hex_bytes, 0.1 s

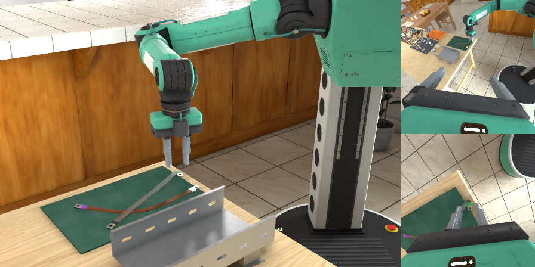R -57 490 1002, 0 100 0, 94 0 33, 32. L 503 124 807, -78 59 19, 46 34 82, 110. Camera 526, 0 39 92, 100 0 0

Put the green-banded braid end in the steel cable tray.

7AF80E8398338147FFD28800800800800800800000
